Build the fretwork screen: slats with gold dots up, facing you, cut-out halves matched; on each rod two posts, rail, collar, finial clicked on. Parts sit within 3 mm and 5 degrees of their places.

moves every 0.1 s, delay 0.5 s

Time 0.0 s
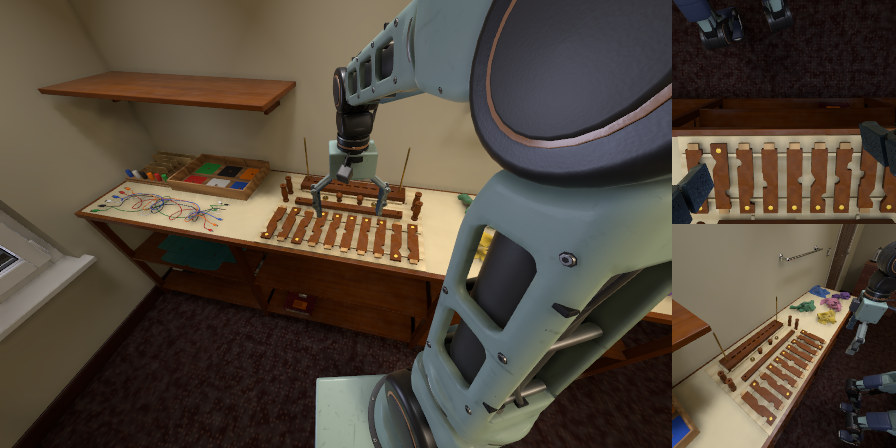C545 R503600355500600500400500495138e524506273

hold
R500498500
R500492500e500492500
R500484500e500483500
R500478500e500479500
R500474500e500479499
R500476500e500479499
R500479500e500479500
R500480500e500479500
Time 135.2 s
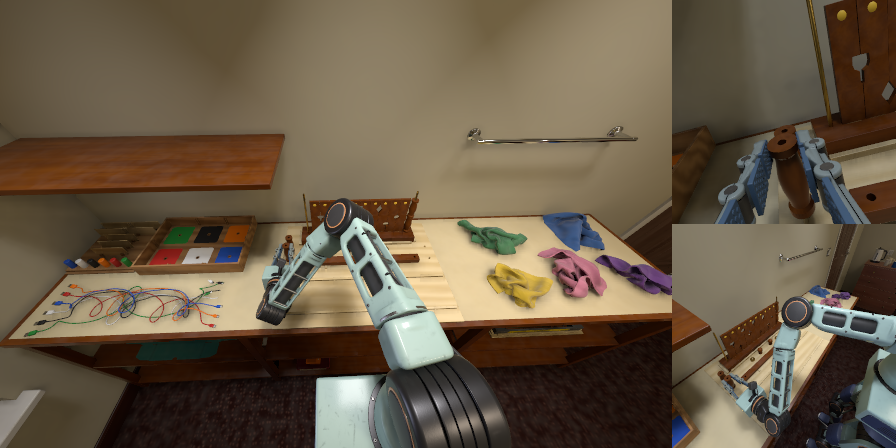C545 R446672389494521598600500506028e506593345

R520459523501494501500
R519459523500496500500
R516457522500500500500
R512454519500503499500
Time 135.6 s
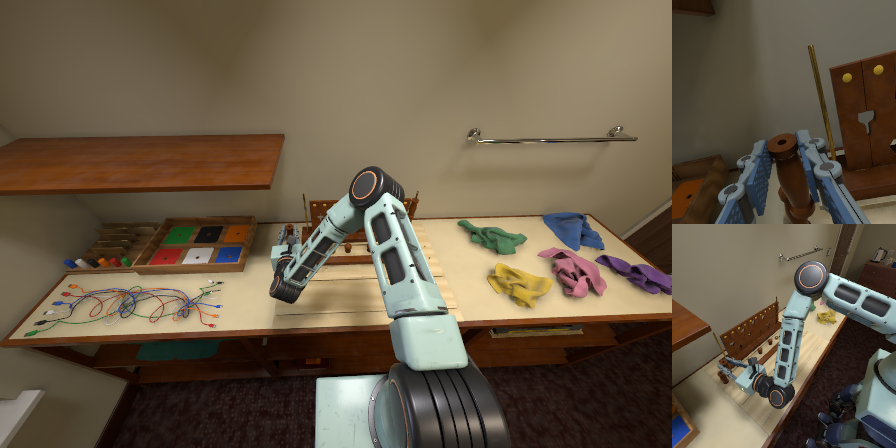C545 R453652396483520597599502516028e522572344

R507451517500507499500
R502451516500511499500
R499460520500512498500
R498473525500509498500
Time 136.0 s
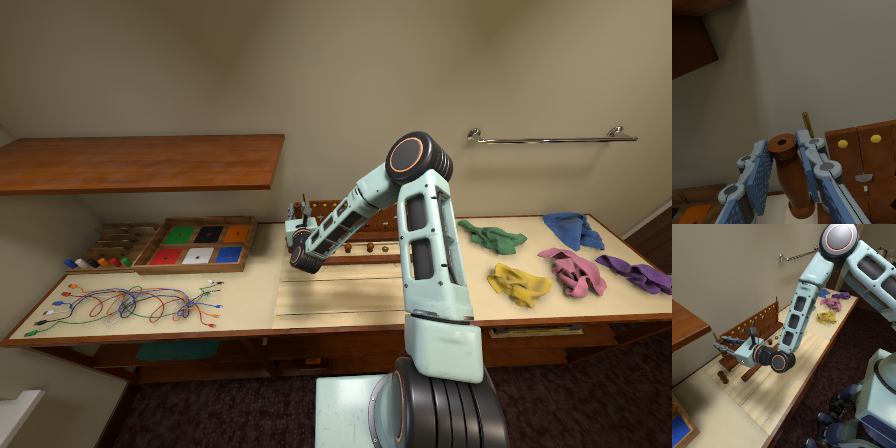C545 R461633406478520596597503522028e535553337

R499489526500505500500
R500501522
R500505512
R500502503
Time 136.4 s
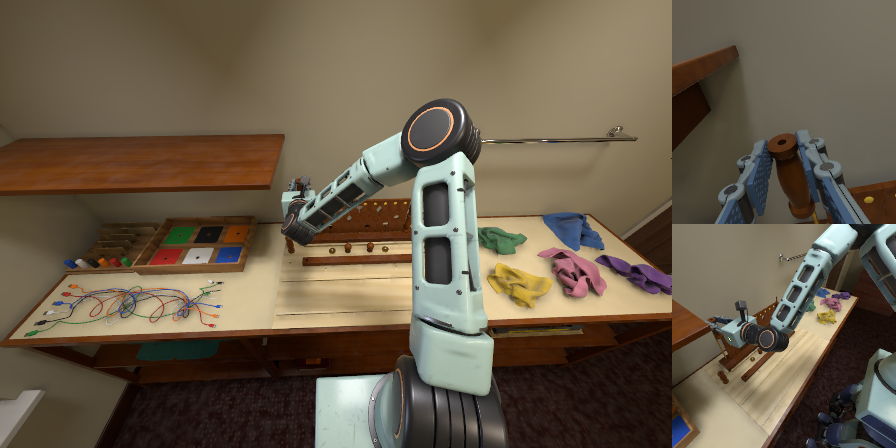C545 R463613415492521598600501508028e533540329

hold
hold
R500507500
R501514500
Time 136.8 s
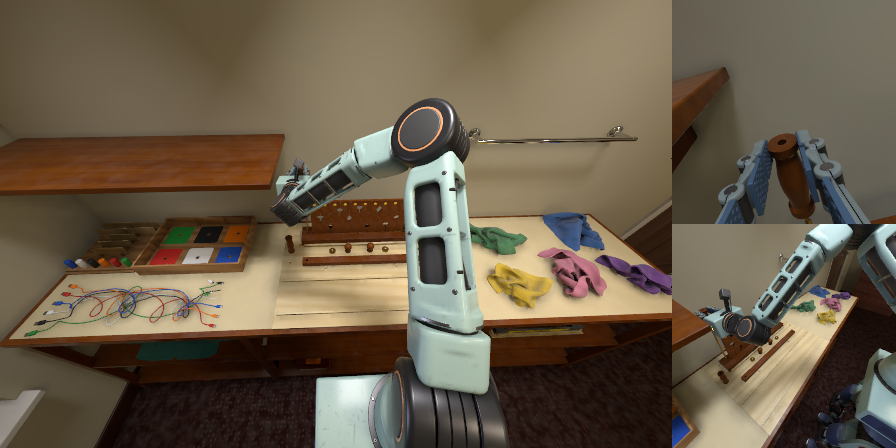C545 R463611423496521598600501504028e531542330

R501514500
R500511500
R499510499
R499509500
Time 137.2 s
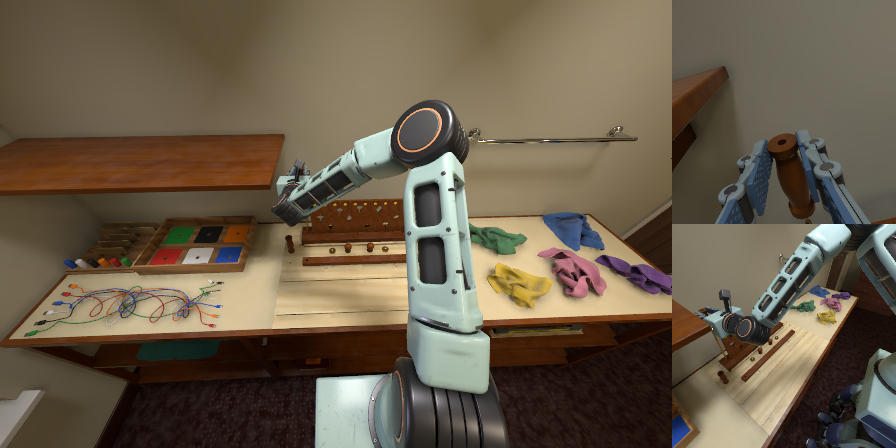C545 R463612423496521598600501504028e531543331

R500505500
hold
hold
hold
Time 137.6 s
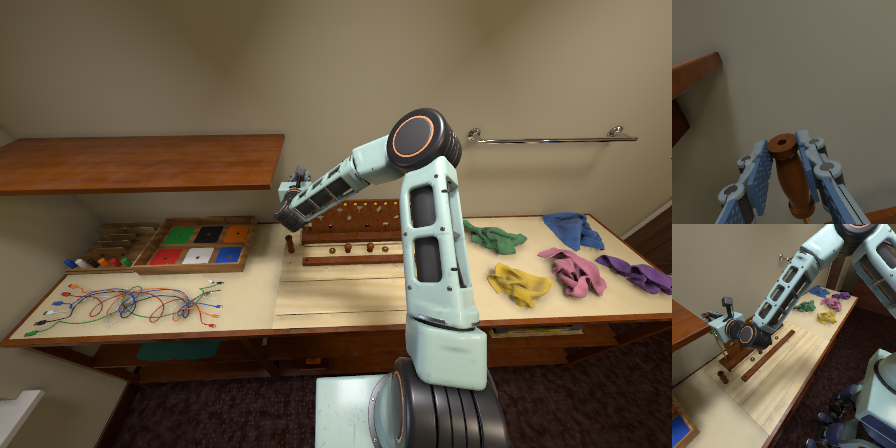C545 R463618423496521598600501504028e530547333

R500514500
R500528500
R499535500500502499500
R499532500500505499500
R498522500500509500500
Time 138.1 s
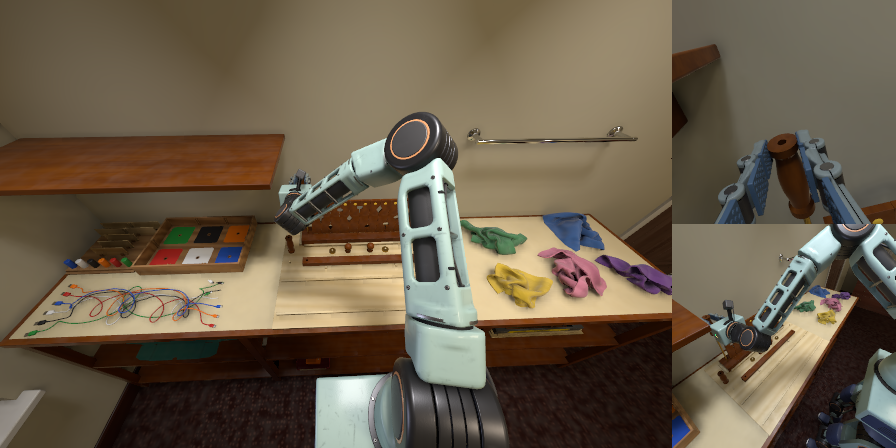C545 R463619423496521598600501504028e530547334

R498513500500513500500
R498507500500515500500
R498507500500514500500
R498506500500514500500
